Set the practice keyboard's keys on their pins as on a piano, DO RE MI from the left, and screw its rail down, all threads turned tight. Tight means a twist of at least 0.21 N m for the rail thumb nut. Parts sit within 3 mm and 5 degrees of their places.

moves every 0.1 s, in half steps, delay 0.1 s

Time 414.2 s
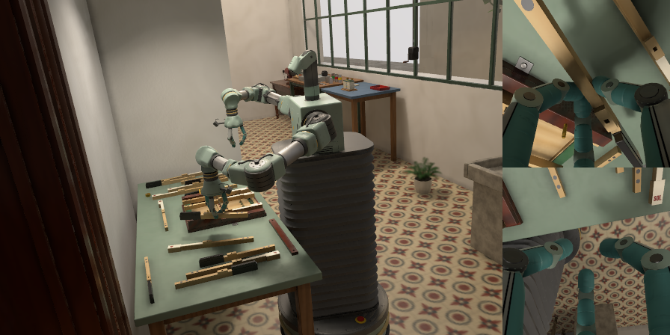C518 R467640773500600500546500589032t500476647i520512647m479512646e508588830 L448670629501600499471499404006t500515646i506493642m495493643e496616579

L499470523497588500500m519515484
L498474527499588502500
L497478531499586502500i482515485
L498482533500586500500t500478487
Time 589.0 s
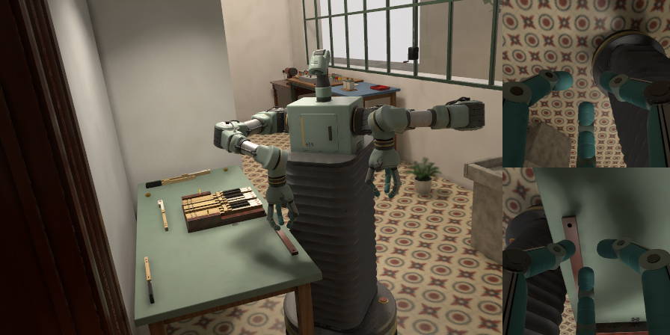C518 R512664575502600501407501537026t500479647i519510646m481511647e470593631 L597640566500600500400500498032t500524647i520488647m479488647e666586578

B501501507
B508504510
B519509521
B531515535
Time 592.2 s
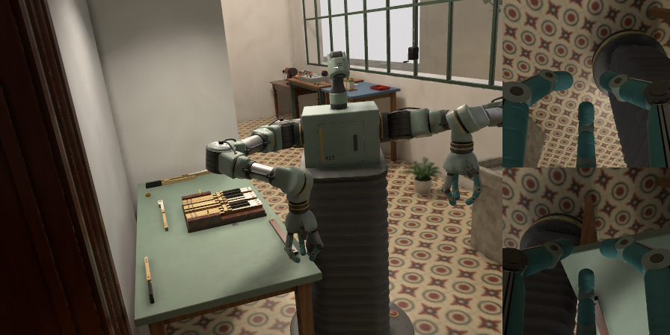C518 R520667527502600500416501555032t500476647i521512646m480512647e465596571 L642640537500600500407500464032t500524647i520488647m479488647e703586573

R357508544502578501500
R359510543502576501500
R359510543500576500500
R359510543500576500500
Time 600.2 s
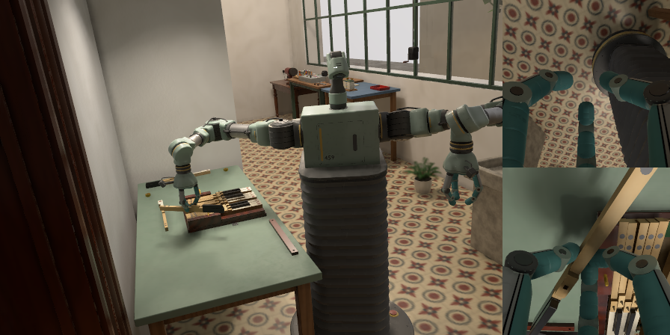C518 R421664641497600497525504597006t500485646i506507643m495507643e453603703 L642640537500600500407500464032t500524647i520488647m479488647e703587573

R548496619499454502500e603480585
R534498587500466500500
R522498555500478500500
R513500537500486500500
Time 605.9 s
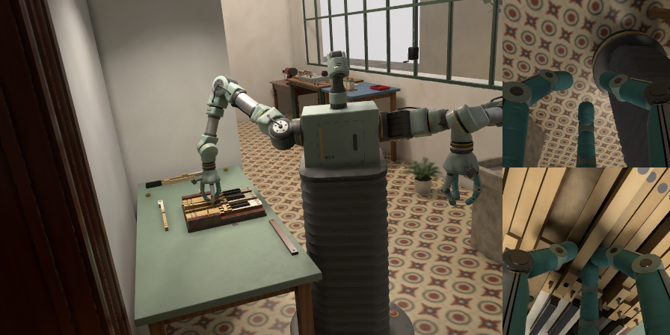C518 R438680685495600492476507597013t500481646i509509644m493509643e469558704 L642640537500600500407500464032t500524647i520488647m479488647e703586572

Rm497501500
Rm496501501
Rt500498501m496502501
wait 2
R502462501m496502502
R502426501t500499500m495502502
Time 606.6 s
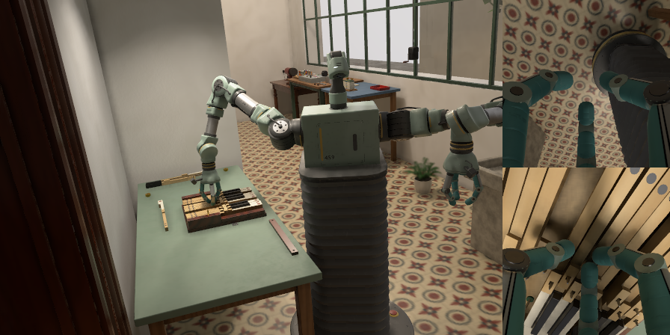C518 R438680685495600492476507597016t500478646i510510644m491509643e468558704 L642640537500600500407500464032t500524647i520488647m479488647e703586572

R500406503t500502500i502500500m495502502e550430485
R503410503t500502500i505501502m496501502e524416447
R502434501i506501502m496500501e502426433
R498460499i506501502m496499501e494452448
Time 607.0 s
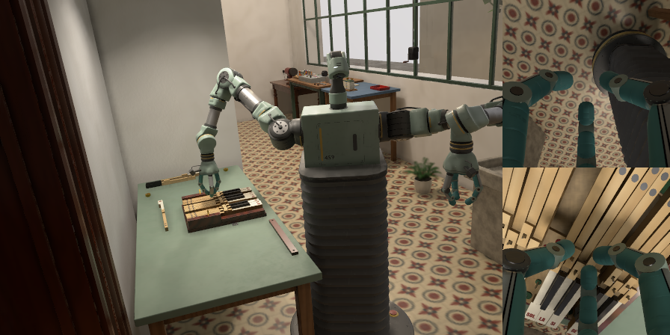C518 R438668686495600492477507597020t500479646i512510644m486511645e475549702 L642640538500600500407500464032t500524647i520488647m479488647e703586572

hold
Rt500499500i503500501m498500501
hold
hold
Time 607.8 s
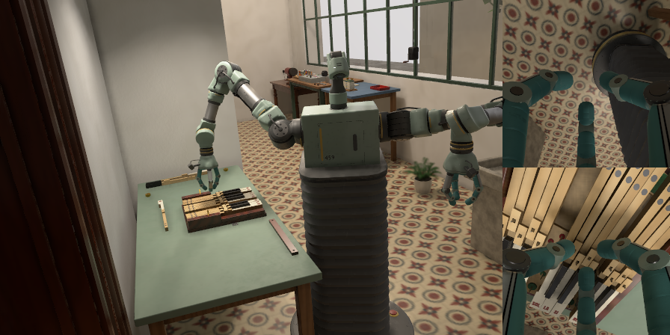C518 R438663686495600492477506597027t500478647i518511646m482511647e474543697 L642640538500600500407500464032t500524647i520488647m479488647e702586573

B457480485
B459481487
R497500503500500500500 B470487490
B486494495
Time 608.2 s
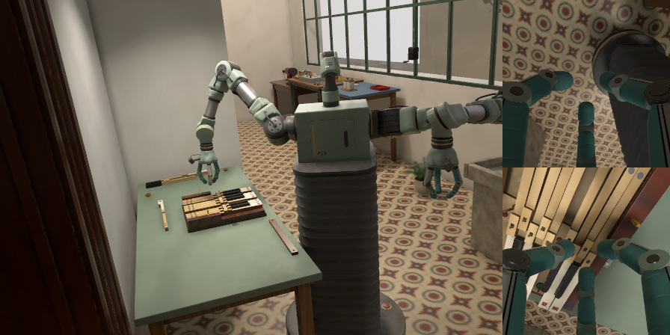C518 R435664710495599491480507598027t500478647i518511646m482511647e473544718 L633639554500600499405500467032t500524647i520488647m479488647e696586586

B493496497
R507490480 B489493497
B478487494
B467481491
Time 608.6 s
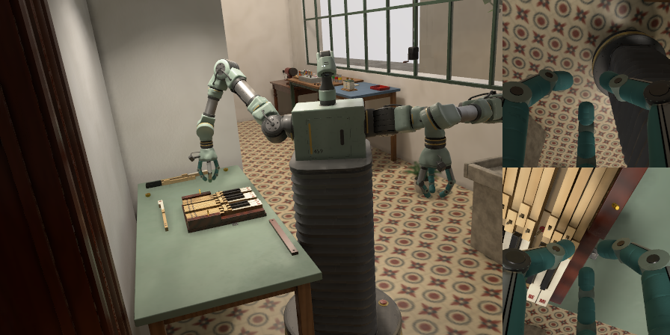C518 R435663715494600493481505598027t500478647i518511646m482511647e471543724 L631641556500600501405500468032t500524647i520488647m479488647e693587590

B457475489
B450471487
B445468485
B441466484
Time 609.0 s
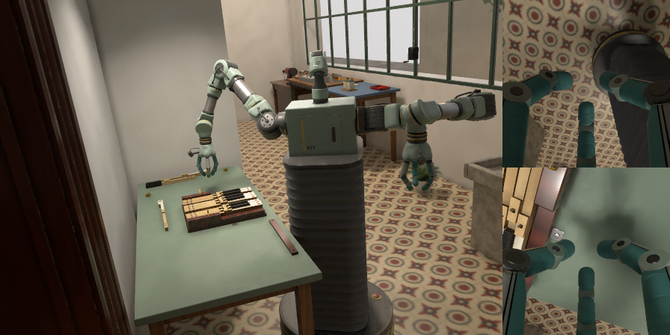C518 R430664739494600492484507599027t500478647i518511646m482511647e468544746 L622639575500600499404500471032t500524647i520488647m479488647e686586604

B439465483
B439465483
B440466483
B442467485
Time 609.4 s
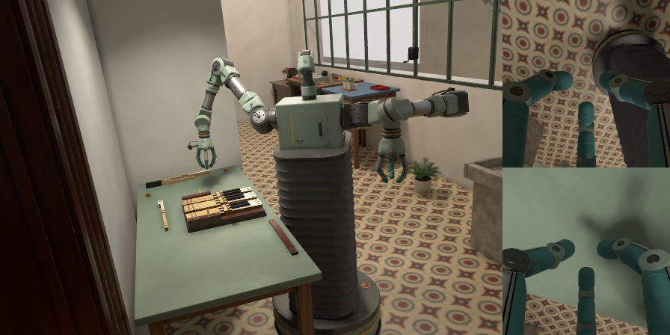C518 R426664772494600493489506599027t500478647i518511646m482511647e463543777 L609640598500600500403500476032t500524647i520488647m479488647e674587626

B446469486
B452472487
B459477488
B468482491
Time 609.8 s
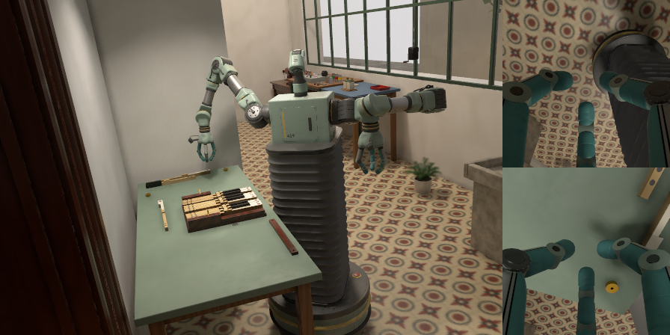C518 R423664803494600493493507600027t500478647i518511646m482511647e461543806 L599639623500600500402500480032t500524647i520488647m479488647e665586646

B477487494
B487492497
hold
hold
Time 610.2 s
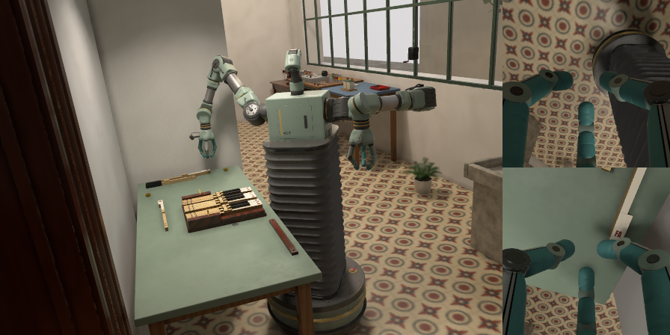C518 R422664818493600493495507600027t500478647i518511646m482511647e460543819 L595639634500600499402500482032t500524647i520488647m479488647e661587656

hold
hold
hold
hold
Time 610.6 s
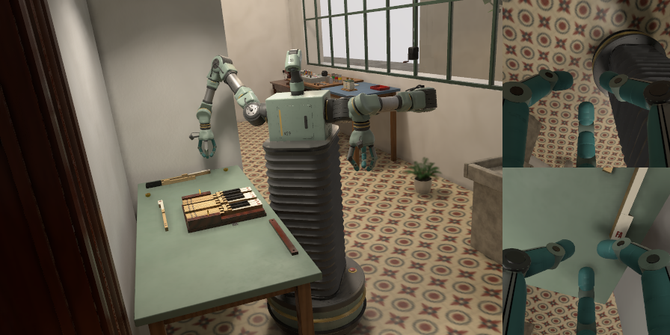C518 R422663816493600494495506600027t500478647i518511646m482511647e460543819 L595640632500600500402500482032t500524647i520488647m479488647e661587656

R482504500500512500500t500498500i503501500m497501500
R465506492500528500500
R449510486501554498500i502501500
R446512486500576497500
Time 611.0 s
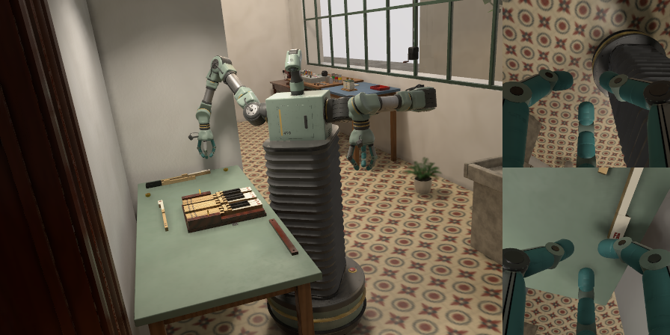C518 R420664817493600494500506600030t500477647i520511646m480511647e458544818 L595640633500600500402500482032t500524647i520488647m479488647e661586656

R445512487501590496500
R447512489500596497500
R447512489501598498500
R447512489501598498500
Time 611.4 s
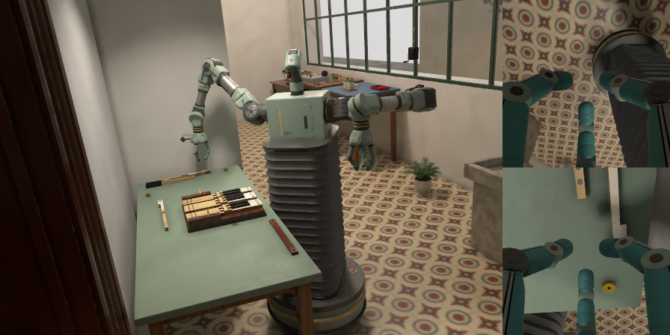C518 R411666814493600497544505589031t500476647i521512647m479512647e446545810 L595640633500600500402500482032t500524647i520488647m479488647e661587656

R447512489500598497500
R447512489500598497500
R447512489500598497500
R448512490498598499500
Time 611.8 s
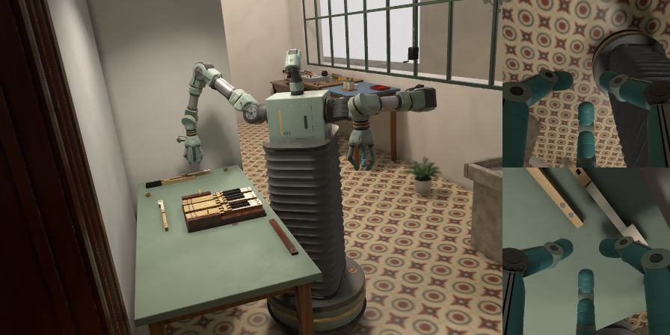C518 R402668812495600501585504553032t500476647i521512647m479512647e436547801 L595640633500600500402500482032t500524647i520488647m479488647e661587656

R447512489497598497500
R448510487497598497500
R448510487497598497500
R449510489497600500500
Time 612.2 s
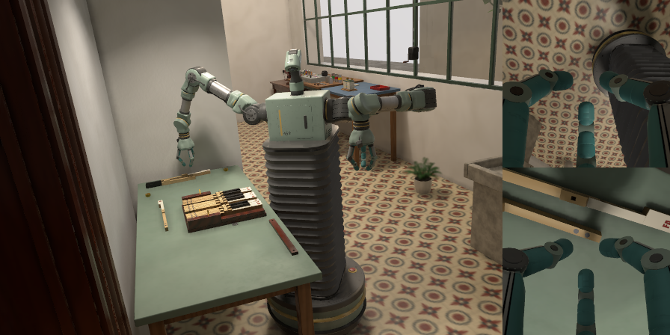C518 R393671810498600503600502500032t500476647i521512647m479512647e427552792 L595640633500600500402500482032t500524647i520488647m479488647e661587656

R448512490497600500500
R448512490497598500500
R447512489497598500500
R447510489497598500500
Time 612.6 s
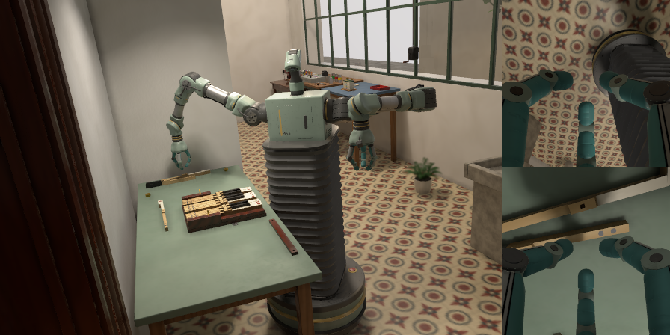C518 R385673808500600502584501446032t500476647i521512647m479512647e420558784 L595640633500600500402500482032t500524647i520488647m479488647e661587656

R447510489497596500500
R447510489496590502500
R451510490497570503500
R457508489499546502500
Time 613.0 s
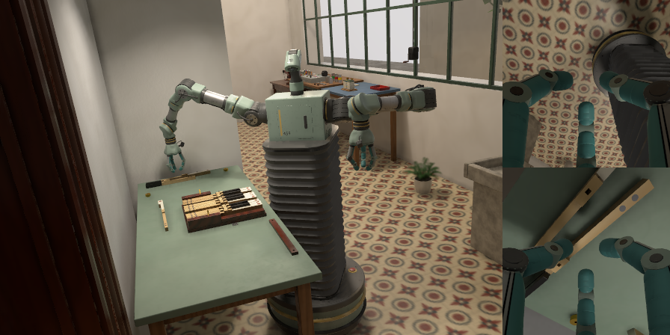C518 R376675806501600501545500410032t500476647i521512647m479512647e414565777 L595640633500600500402500482032t500524647i520488647m479488647e661587656

R473506495499524502500
hold
R497498500
hold
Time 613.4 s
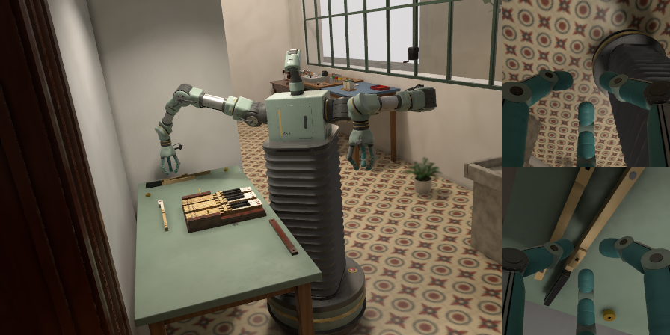C518 R370677805500600500525500403032t500476647i521512647m479512647e412570775 L595640633500600500402500482032t500524647i520488647m479488647e661587656

hold
hold
hold
hold
R503496500
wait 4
R504506498
R507518495
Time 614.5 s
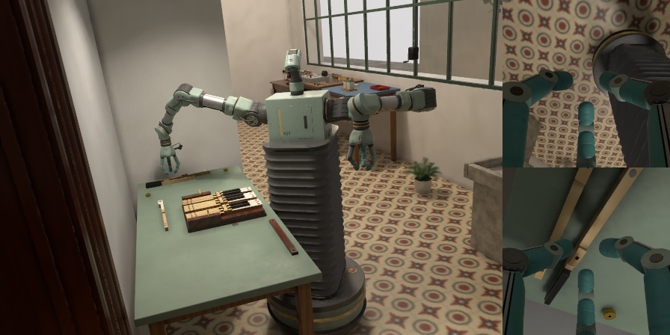C518 R370677804500600499525500403032t500476647i521512647m479512647e412570775 L595640633500600500402500482032t500524647i520488647m479488647e661587656

R508534491500502500500
R509546489
R505554491
R504554495
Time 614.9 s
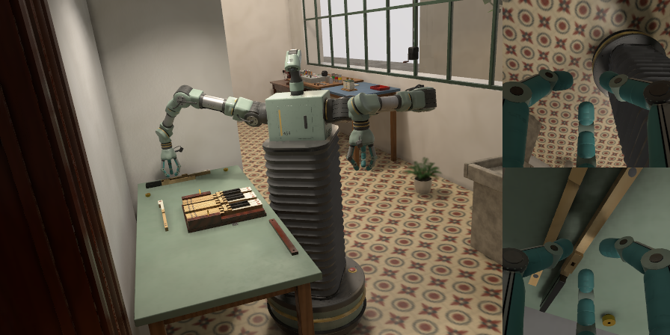C518 R370682803500600500524500403032t500476647i521512647m479512647e411574776 L595640633500600500402500482032t500524647i520488647m479488647e661587656

R503546500
R502532501
hold
hold
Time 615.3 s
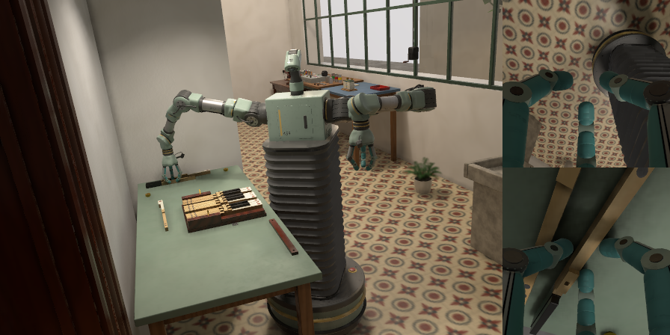C518 R371690802500600500524500403032t500476647i521512647m479512647e410578777 L595640633500600500402500482032t500524647i520488647m479488647e661587656

hold
Rt500504500i496498500m504498500
Rt500511500i490495500m510494500
Rt500507497i491495496m509495496
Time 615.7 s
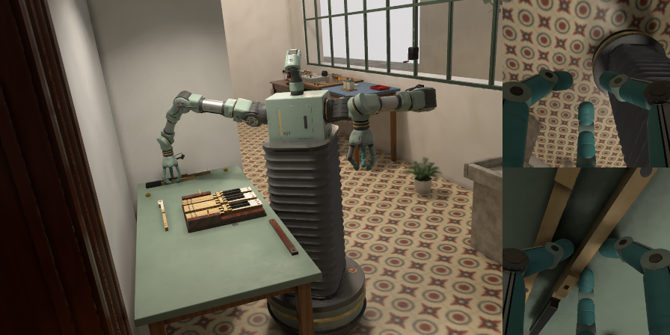C518 R370691802500600500524500403028t500478647i519511647m480511647e410579777 L595640633500600500402500482032t500524647i520488647m479488647e661587656

Rt500502500i498499500m502499500
Rt500502499i498498499m503498499
Rt500514494i487491493m514491493
Rt500524487i473484481m527484481
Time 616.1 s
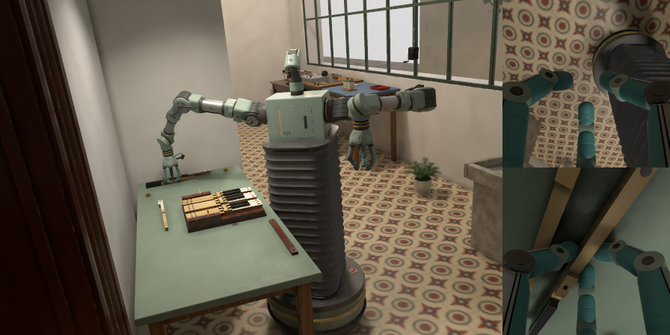C518 R370691802500600500524500403017t500483646i513508646m486508646e410579777 L595640633500600500402500482032t500524647i520488647m479488647e661587656

Rt500529482i469481474m531481474
R503494500t500527483i476483478m524483478
R503478500t500526484i478483480m523483479e500488484
R503458500t500525485i479483481m522483480
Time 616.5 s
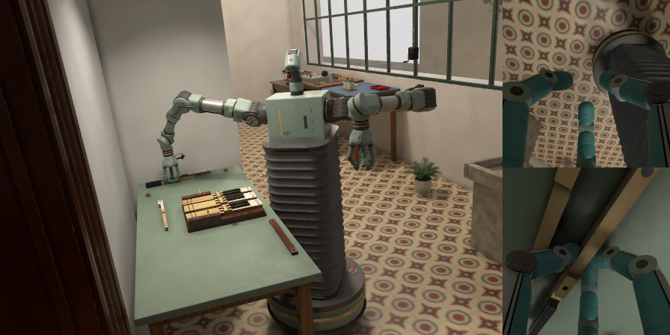C518 R371691802500600500524500403006t500485645i505507643m495507643e410579777 L595640633500600500402500482032t500524647i520488647m479488647e661587656

R503442503t500524486i479484482m521484481
R503438503i480484482m521484482
R503454503m520484482
Rt500523487i480484483
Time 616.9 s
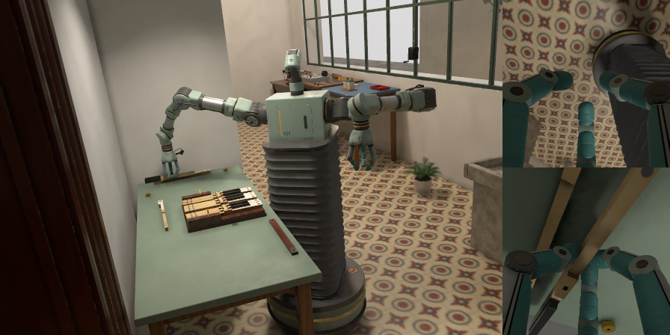C518 R371682802500600500524500403006t500485645i505507643m495507643e411574774 L595640633500600500402500482032t500524647i520488647m479488647e661587656

Rm520484483
hold
R502496501i481485484m520485483
hold
R502482501t500522487m519485484
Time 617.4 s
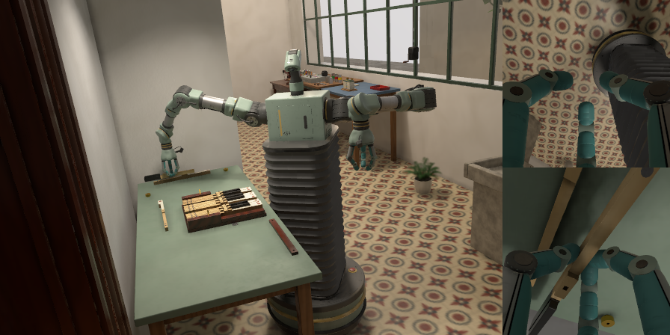C518 R370681802500600500524500403006t500485646i505507643m494507643e411572774 L595640633500600500402500482032t500524647i520488647m479488647e661587656

R502460501
R508432491500494500500i482485484
R520408473500480500500
R535410443500462500500
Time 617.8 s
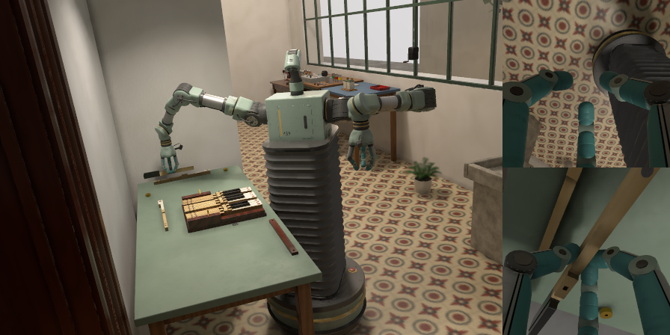C518 R371675802500600500525500403006t500485646i505507643m494507643e412569773 L595640633500600500402500482032t500524647i520488647m479488647e661587656

R550432419501442498500
R559462403503428500500
R561482397503420500500
R561492394502416501500
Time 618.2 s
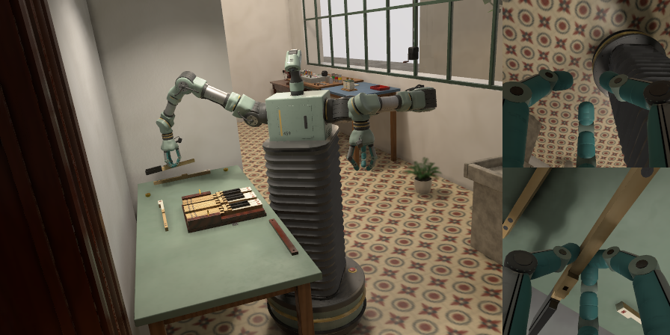C518 R378664789500600501554501416006t500485646i505507643m494507643e418555766 L595640633500600500402500482032t500524647i520488647m479488647e661587656

R561496394500416500500
R561496394500416500500
R561496397500416500500
R560496396502416501500
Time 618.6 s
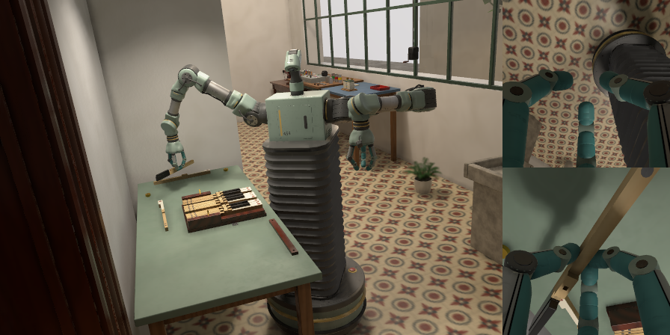C518 R388664771499600501587501450006t500485646i505507643m494507643e424546761 L595640633500600500402500482032t500524647i520488647m479488647e661587656

R561496397502418501500
R560496396502418501500
R562498396500418500500
R562498396499416502500
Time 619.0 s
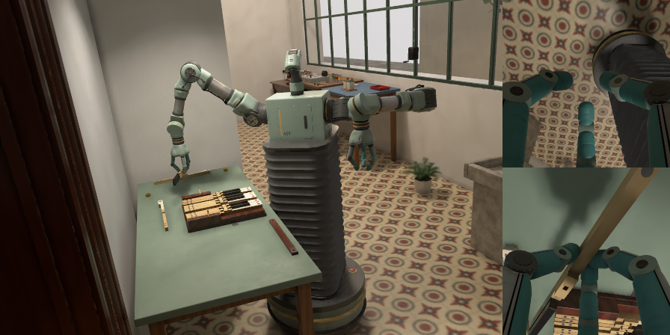C518 R397664754498600502600502495006t500485646i505507643m494507643e428541754 L595640633500600500402500482032t500524647i520488647m479488647e661587656

R561498397499416502500
R557496402499420502500
R552496411499428502500e514492462
R549496418499434502500e507496480
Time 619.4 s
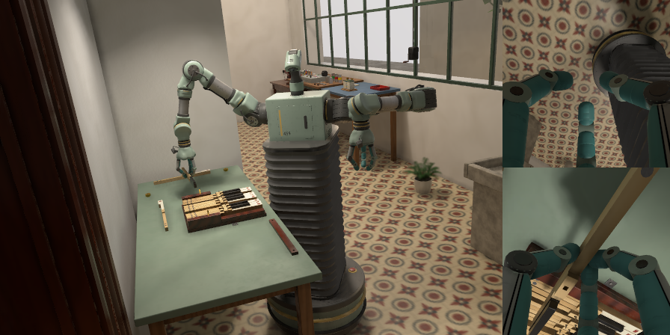C518 R407664737496600501591503541006t500485646i505507643m494507643e431539745 L595640633500600500402500482032t500524647i520488647m479488647e661587656

R550496416499434502500e502500491
R551498412499428502500e500504487
R553498403499422502500e498508480
R556498400499418502500e496512473
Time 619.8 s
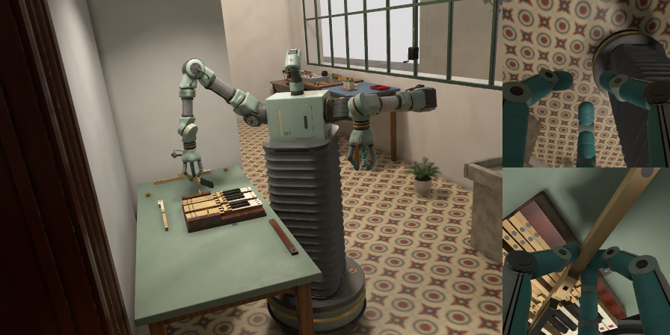C518 R415664723496600499569504572006t500485646i505507643m494507643e433538741 L595640633500600500402500482032t500524647i520488647m479488647e661586656

R557496396499416502500e494516474
R560496396499416502500e484524479
R558498397497416500500e473534485
R558496397497418500500e464546490
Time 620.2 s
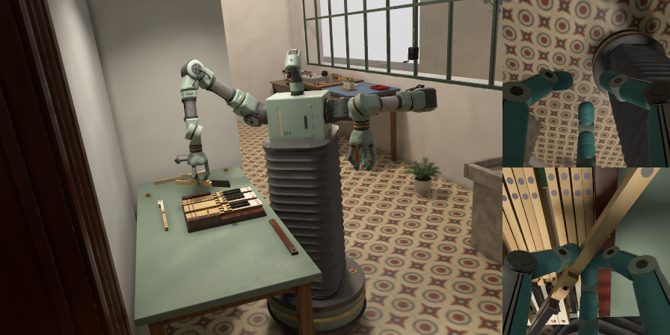C518 R425664706496600497529504596006t500485646i505507643m494507643e432540737 L595640633500600500402500482032t500524647i520488647m479488647e661587656

R561500394497422500500e460556479
R563502388496428502500e464564462
R558520397497444500500e466572447
R547544417497464500500e468582442
